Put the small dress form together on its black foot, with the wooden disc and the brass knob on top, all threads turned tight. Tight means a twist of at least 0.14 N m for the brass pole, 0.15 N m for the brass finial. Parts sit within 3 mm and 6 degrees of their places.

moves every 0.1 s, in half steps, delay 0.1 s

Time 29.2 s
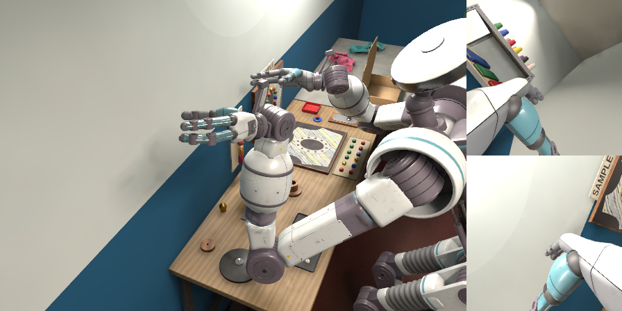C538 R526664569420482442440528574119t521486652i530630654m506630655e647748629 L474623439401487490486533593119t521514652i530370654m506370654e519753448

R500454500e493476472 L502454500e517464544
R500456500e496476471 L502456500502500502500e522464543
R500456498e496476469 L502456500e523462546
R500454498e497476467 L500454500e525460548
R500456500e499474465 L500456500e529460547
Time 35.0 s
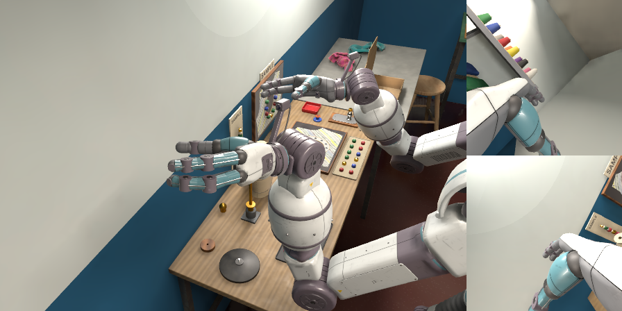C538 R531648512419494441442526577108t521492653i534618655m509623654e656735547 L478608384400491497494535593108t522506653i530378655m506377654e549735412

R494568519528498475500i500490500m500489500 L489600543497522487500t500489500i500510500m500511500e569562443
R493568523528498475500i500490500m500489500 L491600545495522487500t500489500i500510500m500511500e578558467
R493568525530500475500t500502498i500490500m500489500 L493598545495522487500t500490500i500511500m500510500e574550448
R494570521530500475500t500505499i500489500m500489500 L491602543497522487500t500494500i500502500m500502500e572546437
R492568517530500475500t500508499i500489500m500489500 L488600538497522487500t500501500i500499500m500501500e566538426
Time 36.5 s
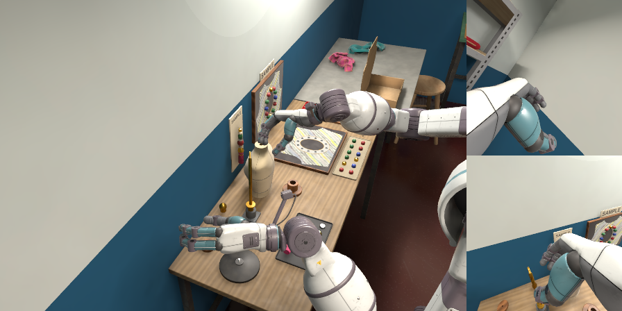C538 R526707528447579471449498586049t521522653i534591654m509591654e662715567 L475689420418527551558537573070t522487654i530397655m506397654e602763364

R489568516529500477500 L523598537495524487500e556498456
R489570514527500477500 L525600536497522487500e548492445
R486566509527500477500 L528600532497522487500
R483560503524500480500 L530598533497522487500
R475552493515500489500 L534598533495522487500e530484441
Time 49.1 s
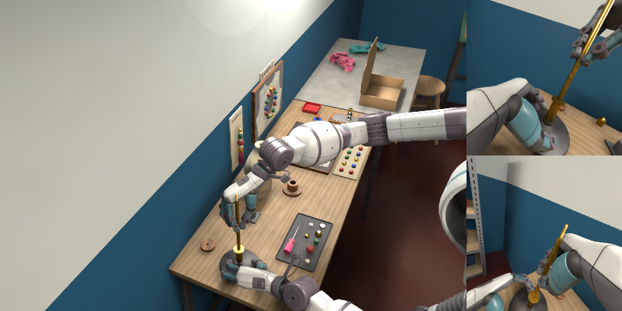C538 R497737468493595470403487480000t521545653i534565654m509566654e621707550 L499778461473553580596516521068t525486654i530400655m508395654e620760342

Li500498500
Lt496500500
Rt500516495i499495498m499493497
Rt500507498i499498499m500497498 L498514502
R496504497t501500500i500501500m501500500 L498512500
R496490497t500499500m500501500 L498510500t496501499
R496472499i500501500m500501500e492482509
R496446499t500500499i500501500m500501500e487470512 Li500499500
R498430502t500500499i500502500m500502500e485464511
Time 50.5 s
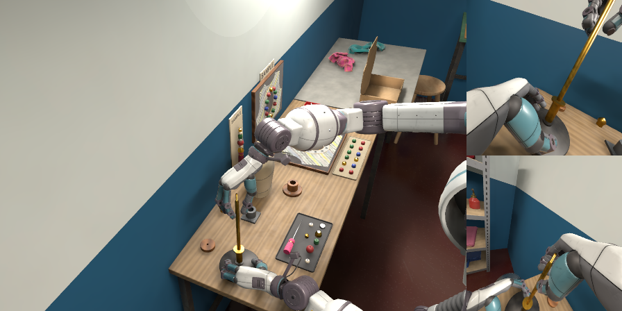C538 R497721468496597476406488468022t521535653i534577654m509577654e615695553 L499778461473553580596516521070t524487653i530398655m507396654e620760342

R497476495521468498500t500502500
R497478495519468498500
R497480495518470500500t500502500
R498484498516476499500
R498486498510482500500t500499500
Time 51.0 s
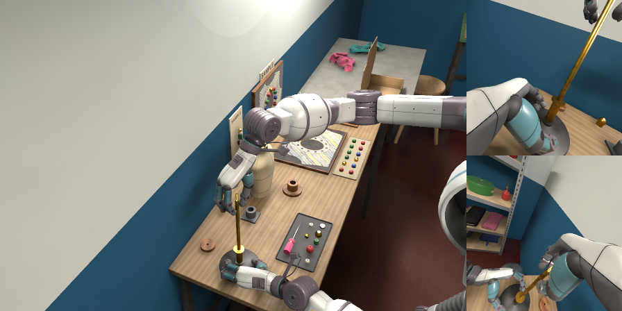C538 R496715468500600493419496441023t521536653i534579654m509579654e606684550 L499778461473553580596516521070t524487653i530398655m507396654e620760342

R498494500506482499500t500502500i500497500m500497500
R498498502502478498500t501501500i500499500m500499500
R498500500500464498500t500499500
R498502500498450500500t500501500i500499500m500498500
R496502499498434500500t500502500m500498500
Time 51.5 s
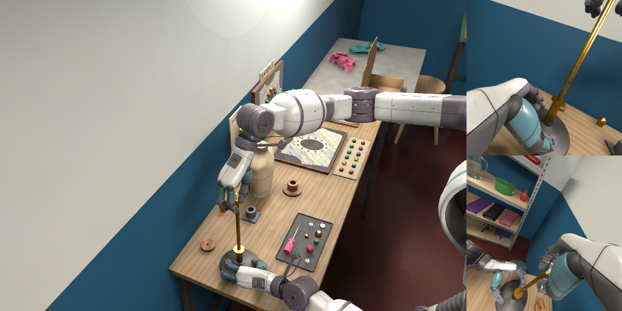C538 R496712468501600499435500424020t521537653i534577654m509578654e603681548 L499778461473553580596516521070t524487653i530398655m507396654e620760342

R496502501500422500500t500499500i499500500m499500500e458486457
R496500499500422500500t500501500i500497500m500498500
R498502500500432498500t500503500i500495500m500495500
R498502500500448498500
R498500502500464498500t500503500i500495500m500495500
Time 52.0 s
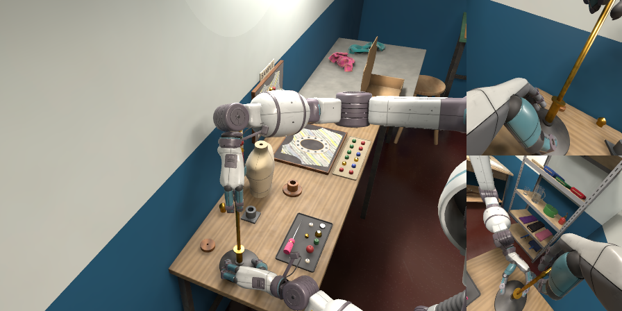C538 R496713467500600499492499400015t521539653i534574655m509575654e593679537 L499778461473553580596516521070t524487653i530398655m508396654e620760342

R498502502500480498500t500503500i500495500m500495500
Rt500503500i500495500m500495500
Rt500503501i500499500m500495500
Rt500503501m500496500
Rt500502499i499497499m500499499
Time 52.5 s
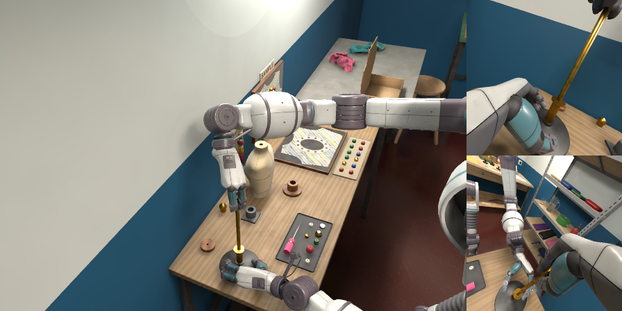C538 R496713467501600498510498401004t522543653i534569655m509567655e589677532 L499778461474553580596516521070t524487653i530398655m507396654e620760342

R500502502500508500500t500505497i499494498m500499498
R500502500500518500500
R500502500500536500500t501507498i499494498m500498499e524506531
R500500500500552500500
R500502500502568500500t502508499i499495499m499498500
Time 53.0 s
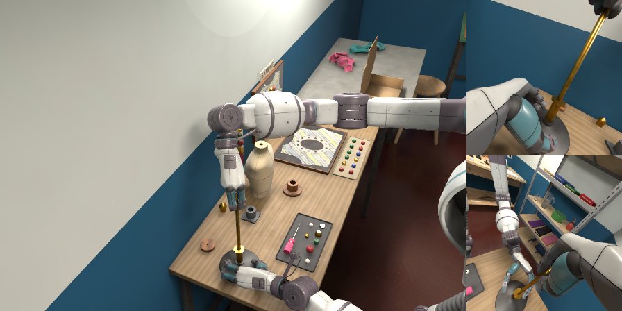C538 R496713467501600499496499400001t521544652i534567654m509564653e592678536 L499778461474553580596516521070t524487653i530398655m508396654e620760342

R500504500500582500500t502509498i498493498m499497499
R498502500500586500500t502510497
R498504498500584502500t504512496i498493497m500497498
R496502497500584502500t504513496i498492497m500496498e525510526
R496502499500584502500t505514495 L498512500
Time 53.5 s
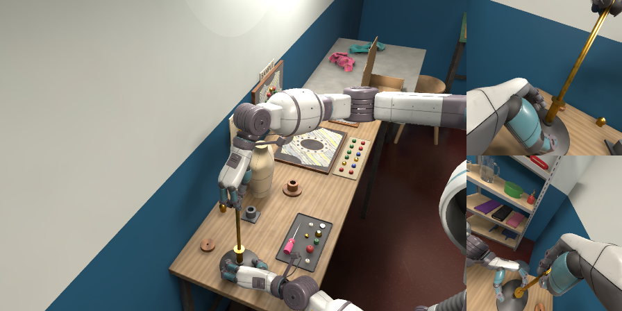C538 R497713468502600500438501421000t519546652i534566655m508562652e603680548 L499778461474553580596516521070t524487653i530398655m507396654e620759342

R496502499500584502500
R494502499502586500500t505514496
R494502499502590500500
R492502498502592500500
R492500498502592500500e456502448
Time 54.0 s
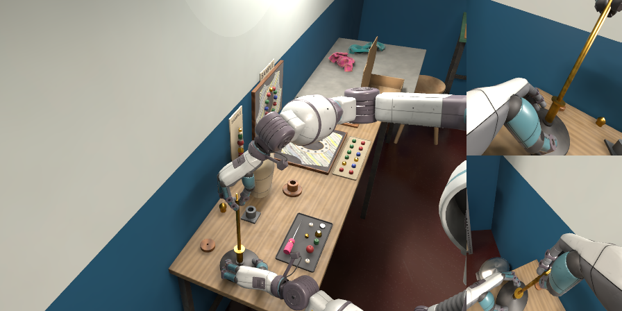C538 R497713467501600498400501495000t518546652i534565654m509561652e603682548 L499778461474553580596516521070t524487653i530398655m508396654e620760342

R494500499504592499500e448498436
R494500499504592499500e442482433
R494502499504592499500e439442439
R494502499505592497500e436408442
R494500501505592497500e439398437
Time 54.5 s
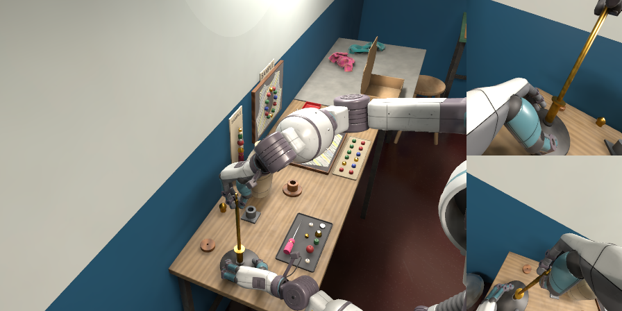C538 R497713467500600497428502570000t518546652i534564654m509561652e591679534 L499778461474553580596516521070t525488653i530398655m507397654e620760342

R494502501503592496500e443398431
R493502503503592496500e449382428
R495500503503592496500e455376421
R495500505503592496500e462392417
R493500505503588496500e470422418
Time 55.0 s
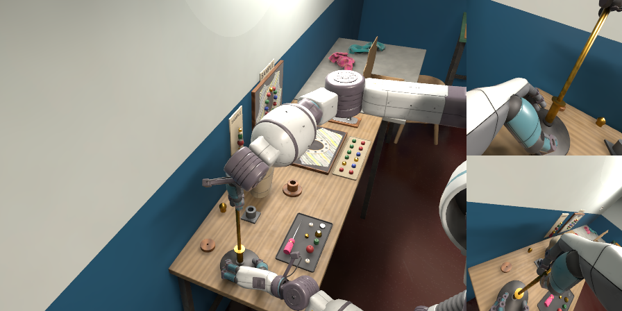C538 R497713467500600498503502600000t516547652i534564654m509561652e578651518 L499778461474553580596516521070t525488653i530398655m507397654e620760342

R493498505501578496500e478448430
R495498505501562496500t506512496i498495498m500498499e485468446
R494498507500546498500t506505498i499500499m500503500e491482463
R495498505500526498500t505497501i500506500m500511502e495488476
R497500505500500498500t505493502i500511501m500511502
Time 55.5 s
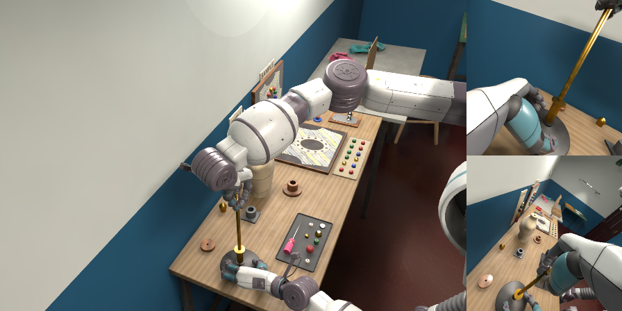C538 R497713466500600499561501579000t516547652i533565654m509562652e573638502 L499778460474553581596516521070t524488653i530398655m508397654e620760342

R499500504498476498500t503492502i501510501m501513503e503500513
R499500504498454498500t502495500i500507500m501510501e510508533
R500502500498438498500t501498500i500502500m500504500e514508544
R500504500498424498500m500499500e519510559
R498500500498414500500t499501500m500498500e525504568
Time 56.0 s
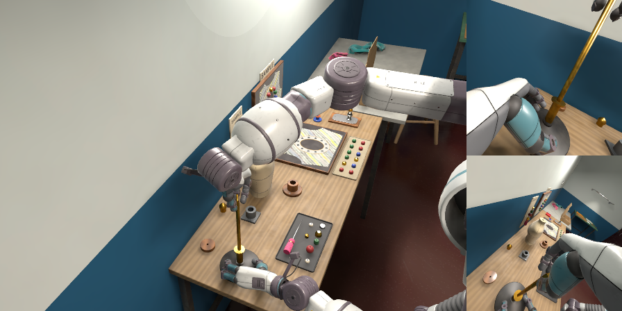C538 R497713467501600499539501592018t522539653i534577654m509579654e574638507 L499778460474553580596516521070t524488653i530398655m507397654e620760342

R498502500498410500500e531514578
R500502502498410500500e534520583
R500504502498410500500e540524586
R498502502498410502500
R498500502498410502500
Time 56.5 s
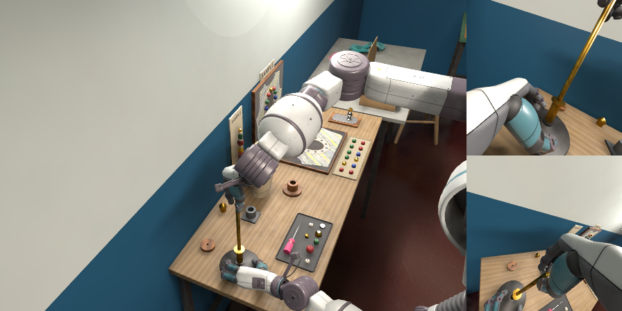C538 R497713467502600500460501592017t521539653i534576655m509577655e582642527 L499778460474553580596516521070t524487653i530398655m508396654e620760342

R500504502498410500500e553490580
R500504502496410499500
R498502502496410499500e555500572
R498504502496410499500
R498502502494412499500e548508555
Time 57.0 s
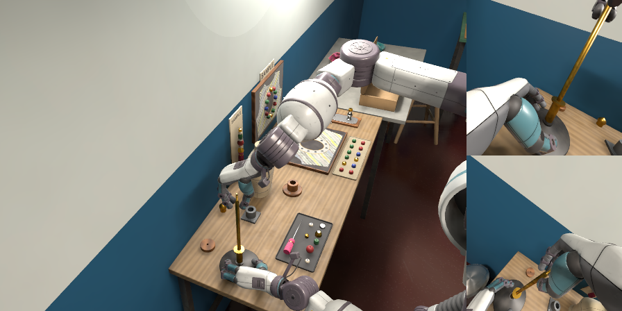C538 R497713467501600501406501533017t521540653i534576655m509577655e595641546 L499778460474553580596516521070t524487653i530398655m508396654e620760342

R498502502494418499500
R498500502496422499500
R498504502496428499500
R496502501494432499500
R496502501495436497500
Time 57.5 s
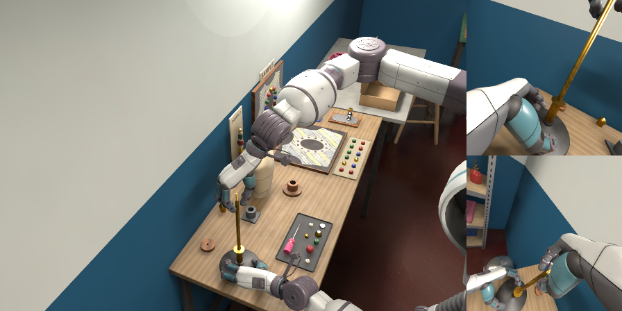C538 R497713467500600501408501460017t521540653i534576655m509577655e603644555 L499778461474553580596516521070t524487653i530398655m507396654e620760342

R496500499496434497500
R496500497496434497500e486576481
R496500499496430497500e478590469
R498504502498424498500
R496502499498422498500t500502500i500497500m500497500
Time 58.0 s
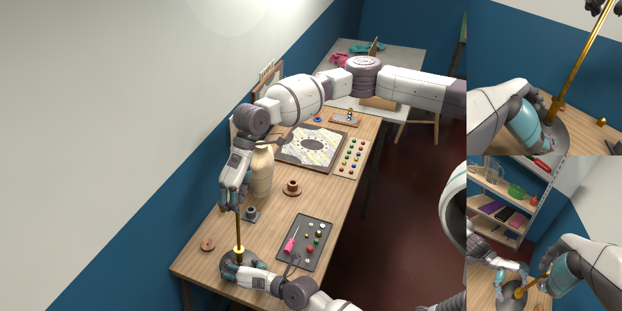C538 R497712467500600499447500415017t521540653i534576655m509577655e601659552 L499778461473553580596516521070t524487653i530398655m507396654e620760342

R496498497498428498500t500505500i500494500m500495500
R496500497498438498500i500494500m500495500
R498500500500454498500t500505500i500494500m500495500e464494454
R498500500501470496500t500505500i500494500m500495500
R498500500501484496500t500499500i500494500m500495500
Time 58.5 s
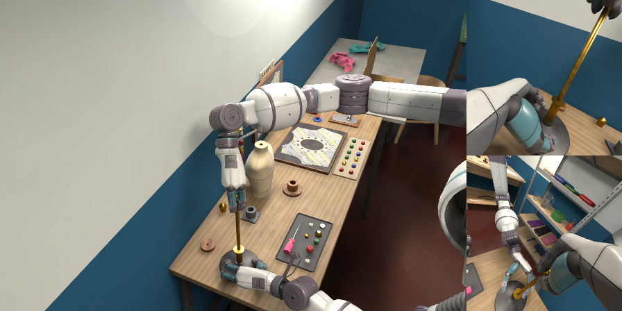C538 R497713467500600499503499400006t521544653i534570655m509571655e591665539 L499778461473553580596516521070t524487653i530398655m508396654e620760342

Rt500502499i500498499m500499499
R498502500t501509497i499497498m499498498
Rt501516495i498496497m499496497
R498502500500504500500i498495498
R498502498500514500500t501513496
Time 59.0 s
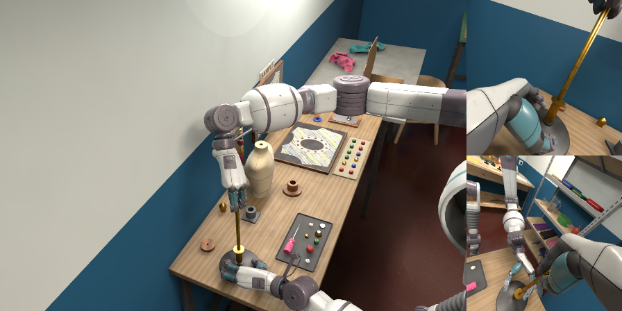C538 R497713467501600499511499401000t521546653i534566654m509567653e589665537 L499778460473553580596516521070t524487653i530398655m507396654e620760342

R499502496500528500500t502514496i499493498m500496499
R499502496500544500500t502515495i499493497m500495498e528498541
R498504498500560500500t502516495
R498504498500574500500
R498504498500582502500e545456560
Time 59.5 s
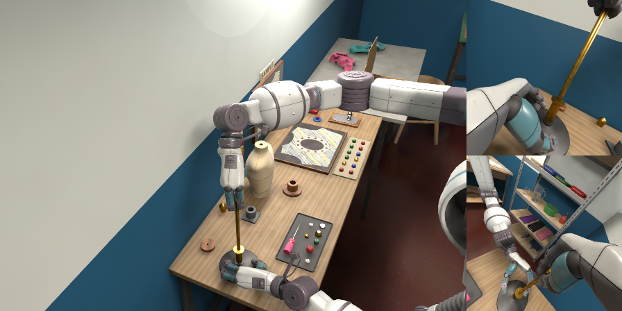C538 R497713467501600500480500402000t520547653i534564654m509566653e595664544 L499778460473553580596516521070t524487653i530398655m507396654e620760342

R498504498500578502500
R498504498500572502500e528442534
R496504497500570502500e518466522
R496504497500570502500e512508513
R496504499500570502500e505538503
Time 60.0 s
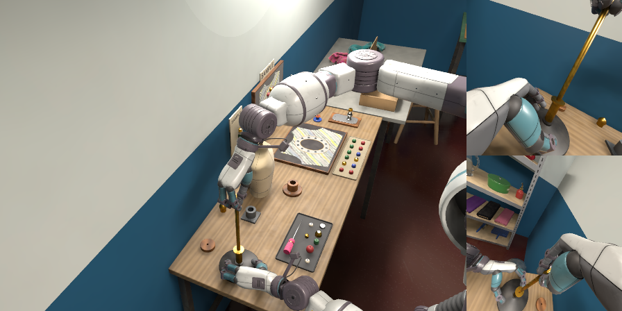C538 R497713467501600500423501436000t519548653i534565654m509566653e603652555 L499778460473553580596516521070t524486653i530398655m507395654e620760342

R494504499500574502500
R494502499502578500500
R494502501502582500500
R494502501504586501500
R496502501504590501500e452496447
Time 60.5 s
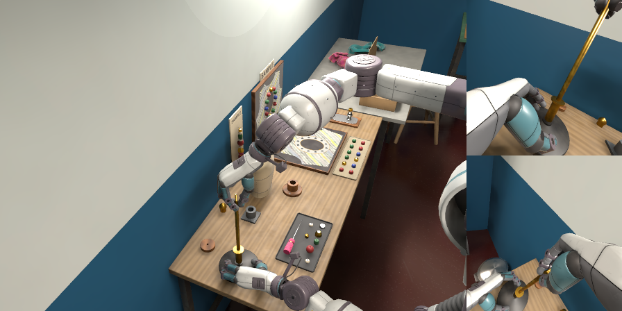C538 R497713467501600498400501499000t519548653i534565654m509566653e601656553 L499778460473553580596516521069t524486653i530398655m507395654e620760342

R496502501504592501500
R493500503504592501500e445500428
R493500503504592499500
R495500503504592499500e445484417
R497500504504592499500e448466416
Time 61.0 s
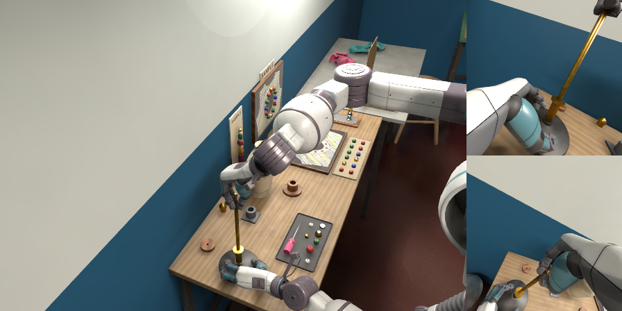C538 R497713466500600497430502572000t519548653i534565654m509566653e588658537 L499778460473553580596516521069t524486653i530398655m507395654e620760342

R497500505505592497500e452454415
R497498505505592497500e456460415
R497498505504592499500e462454417
R499498506502592498500e467440420
R499498506502586498500e475438423
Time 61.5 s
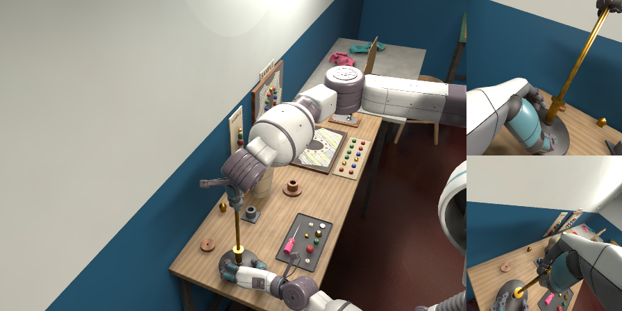C538 R496713466500600498506502600000t519548653i534565654m509566653e577648516 L499778461473553580596516521069t525486653i530398655m508395654e620760342

R499498506503576496500e481454435
R501498506501560496500t504512495i498496498m500497498e486472450
R501498506500542498500t503504498i500502500m500502500e492484468
Rt502495500i500509501m500509501
R502498502500496498500t502492501i500509501m500510502
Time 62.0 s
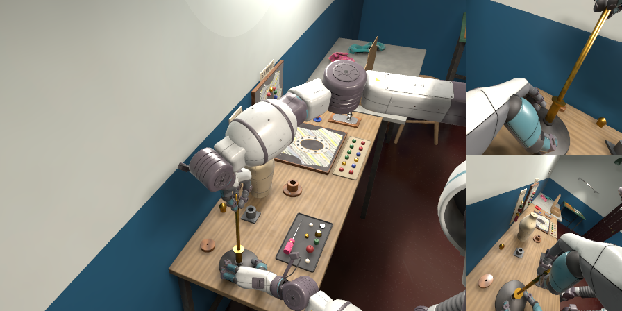C538 R496713466500600499562501579000t519547652i534565653m509566653e572638501 L499778461473553580596516521070t525487653i530398655m508396654e620760342

R502500502498472498500t502493501i500510501m500510502e504500519
R500500500498452498500t502495501i500505501m500504501e509508537
R500502500498434500500t501499500i500502500m500501500e514506550
R498502500500420500500e520508561
R498500500500412500500t499501500e526508571
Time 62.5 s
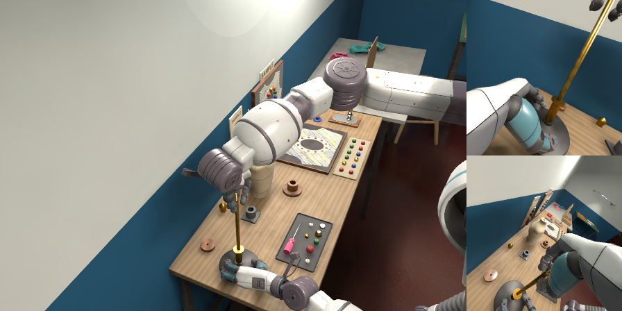C538 R497713467501600499536501593018t522539653i534577655m509577655e574638507 L499778461473553580596516521070t524487653i530398655m508395654e620760342

R500504500498410500500e529516577
R500500502498410500500e538522585
R500504502498410500500e542522586
R500506502498412502500
R498502502496410501500e551490582
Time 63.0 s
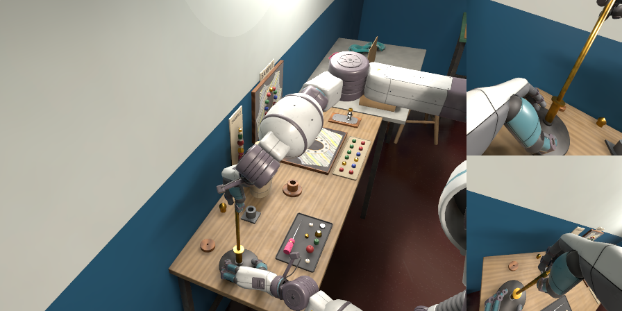C538 R497713467502600500456501590017t521540653i534576654m509577655e582642527 L499778461473553580596516521070t524487653i530398655m508395654e620760342

R500502500496410499500
R500502502496410499500e554496576
R500506502496410499500
R498504502496410499500e552508564
R498502502494412499500
